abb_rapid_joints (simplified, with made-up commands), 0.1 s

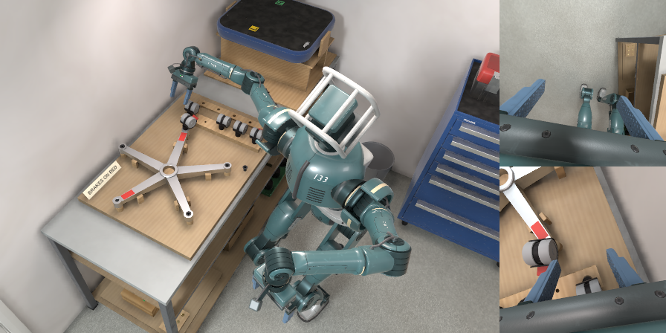R joints 105 118 -88 57 -77 91 -74, 138 -762 182, 46 11 -88, 23 -97 0, 71. L joints 132 37 -118 75 -59 98 -148, 508 261 369, 0 0 -100, 0 -100 0, 110. Torso joints 321. Base. Camera 895 559 1476, -44 -48 -76, -77 64 5
T_ROB_R: MoveAbsJ [104.9,118.4,-87.5,56.8,-77.4,91.5,-73.5], v10, fine, tool0;
T_ROB_R: g_MoveTo 70.6;
T_ROB_L: MoveAbsJ [132.2,37.0,-118.2,74.8,-58.6,98.4,-148.2], v10, fine, tool0;
T_ROB_L: g_MoveTo 110.0;
Set_torso [321.1];
Set_base [0.0,0.0,0.0];

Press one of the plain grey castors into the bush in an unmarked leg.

T_ROB_R: MoveAbsJ [103.9,119.5,-87.3,50.6,-76.1,95.1,-84.6], v300, fine, tool0;
